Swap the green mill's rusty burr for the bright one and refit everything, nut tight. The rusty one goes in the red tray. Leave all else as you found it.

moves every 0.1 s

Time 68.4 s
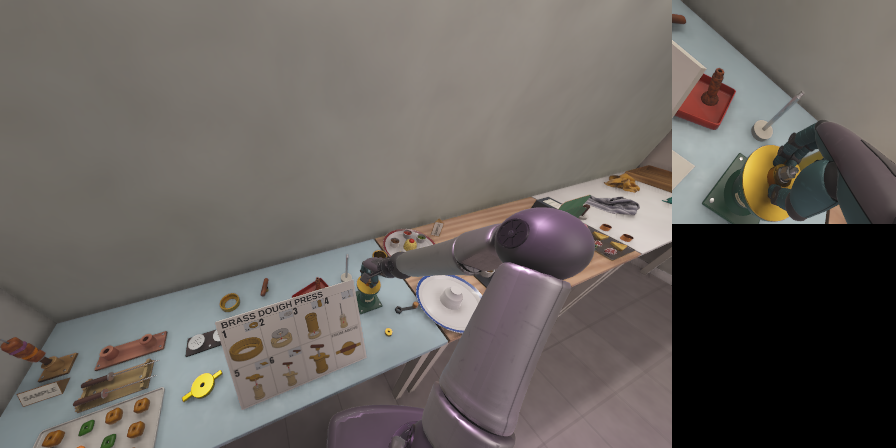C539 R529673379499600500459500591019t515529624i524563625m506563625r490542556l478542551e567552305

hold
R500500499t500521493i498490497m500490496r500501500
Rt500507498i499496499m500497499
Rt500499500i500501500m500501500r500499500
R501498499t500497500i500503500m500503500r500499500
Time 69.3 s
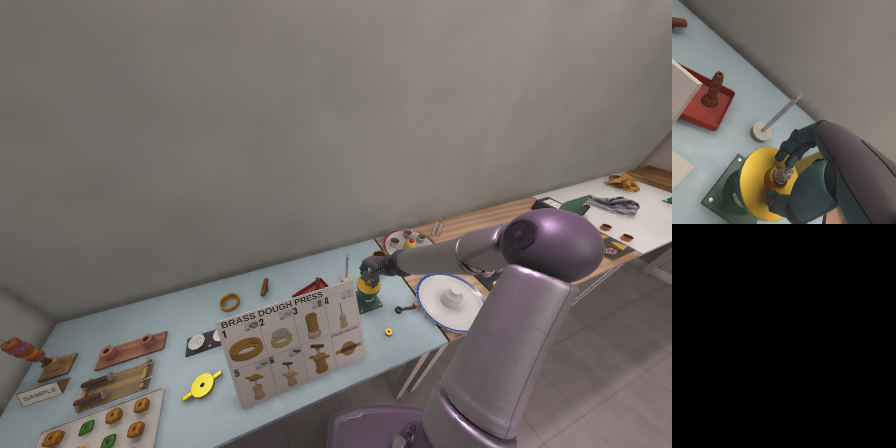C539 R529669379499600500458500591037t515521624i523573625m506573625r490541559l479540553e568551303

R502462498500501500500
R505463497500503500500r500500504l501500503
R512475495500508500500r500500502l501500502
R520491492500514500500r500500502
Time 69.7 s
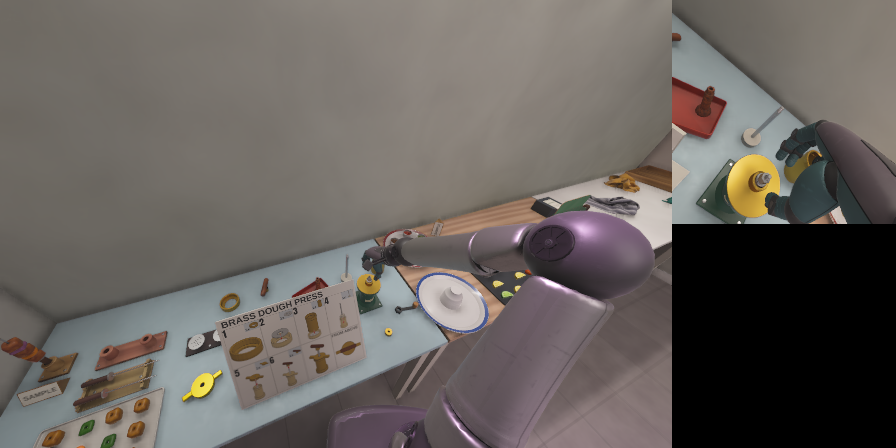C539 R531657378499600500461500592039t515519624i523574625m506574625r490540564l479539557e567545294

R527509489500519500500l500500502
R531521487500521500500t500501500
R533530486500522500500
R534535487500522500500
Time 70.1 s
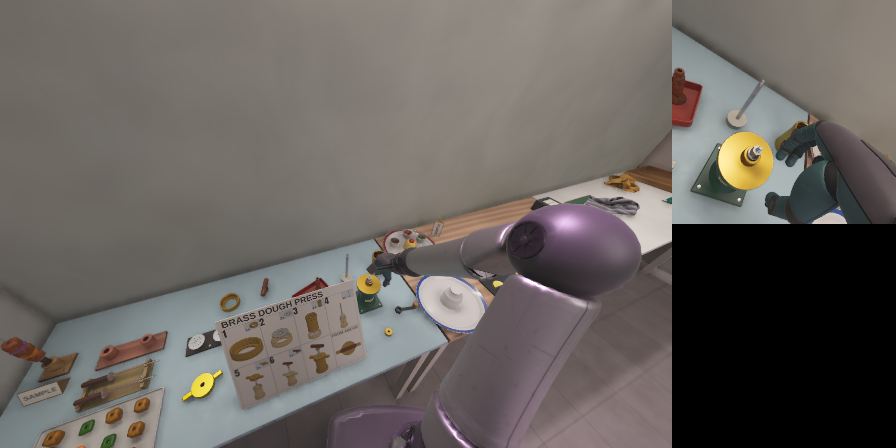C539 R541663375499600500484500599039t515520624i523574625m506574625r490540566l479539559e558542294

R534538487500522499500
R534541487500522499500
R533544486500522499500
R532546486500521499500
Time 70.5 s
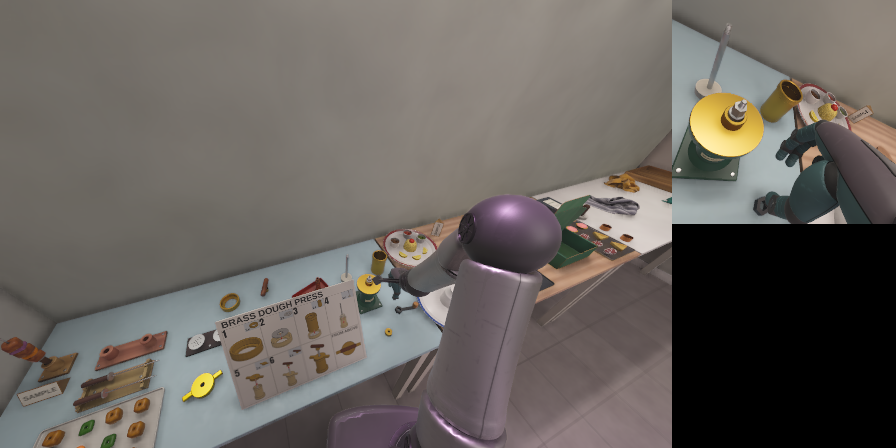C539 R552678370499600500511500599038t515520624i523574625m506574625r490540566l479539559e550546304

R527544488500517499500
R521540491500513499500
R513530494500509499500
R507521497
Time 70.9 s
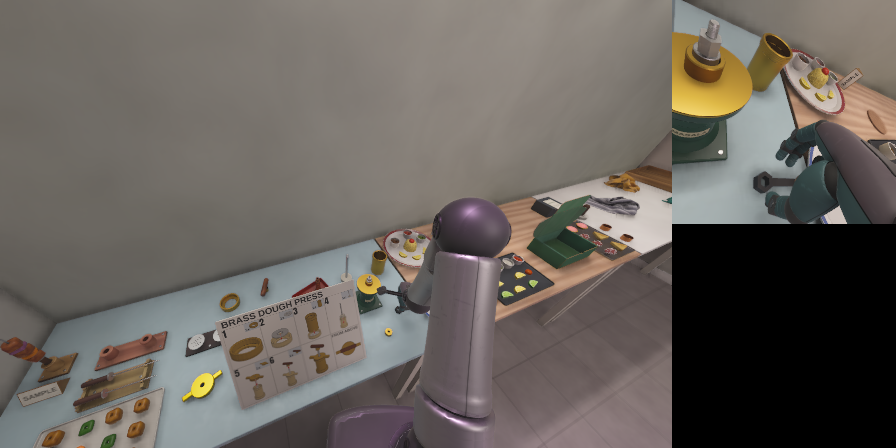C539 R560692367500600500529500596038t515520624i523574625m506574625r490540566l479539559e549556316

R503511498
hold
hold
hold
R500502499
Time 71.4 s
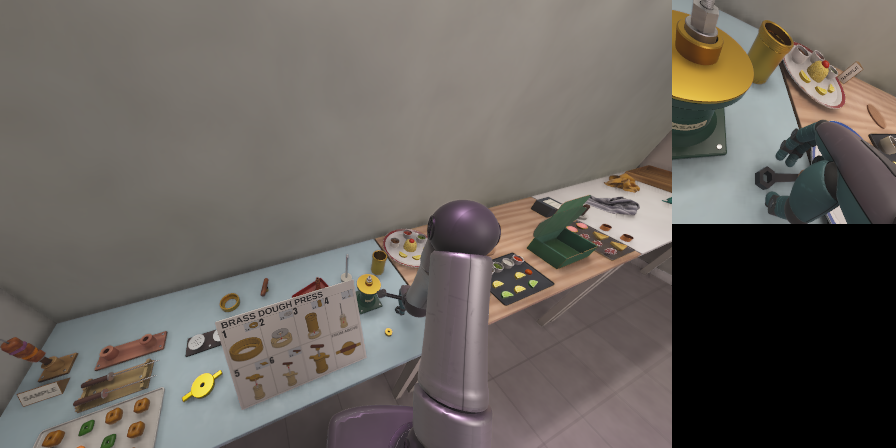C539 R561695367500600500530500595038t515520624i523574625m506574625r490540566l479539559e549558319

R500505499500501500500
R500511499
R500515499500502500500
R500514500
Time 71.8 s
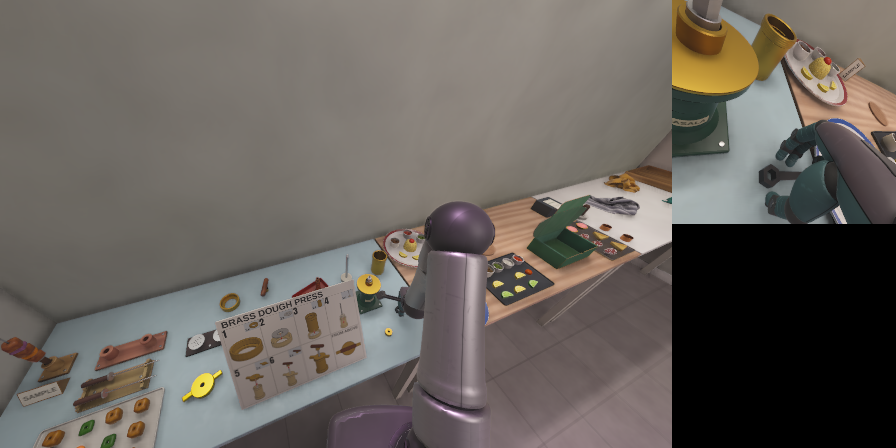C539 R561698367500600500532500595038t515520624i523574625m506574625r490540566l479539559e548561321

R500511500
hold
hold
R500500499
